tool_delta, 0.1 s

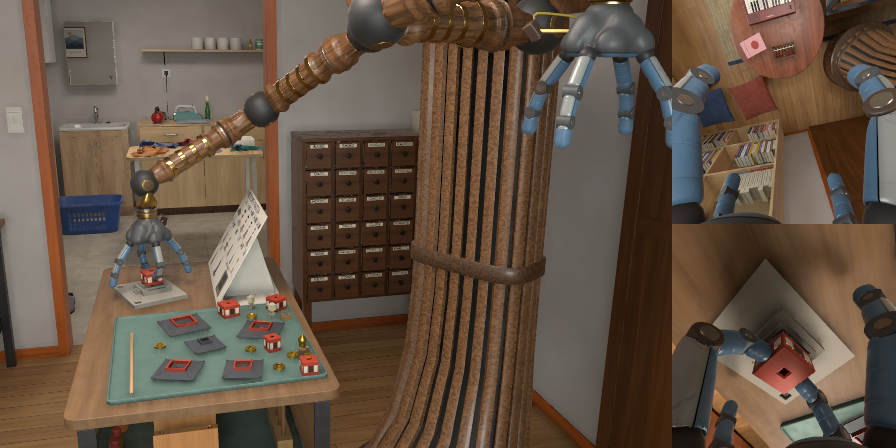R -552 662 1912, 2 100 -2, 57 -3 -82, 46, tips 0 -33 163, 115 0 177, 0 33 164, -116 0 177. L 393 114 1006, 0 100 0, -72 0 70, 195, tips 0 110 179, 110 0 179, 0 -110 179, -110 0 179. Base. Camera 721, 0 25 97, 100 -1 0

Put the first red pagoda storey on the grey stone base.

R500499509495500500485t500509495i500500500m500485492r500500500 L500500500500500500500 B500500500
